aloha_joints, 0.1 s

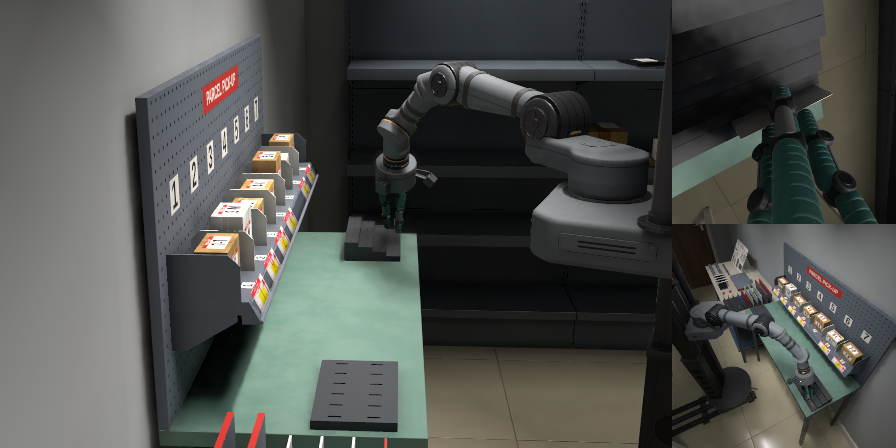R joints 40 -10 75 56 -37 37 -70, 648 -452 46, 16 -37 -91, 75 -55 36, 22. Torso joints 827. Camera -175 1602 706, 42 -86 -29, -90 -43 -1
[0.697, -0.177, 1.311, 0.981, -0.647, 0.652, -1.215, 0.17, 0.827]

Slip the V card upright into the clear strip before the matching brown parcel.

[0.697, -0.177, 1.309, 0.984, -0.648, 0.650, -1.214, 0.00, 0.827]
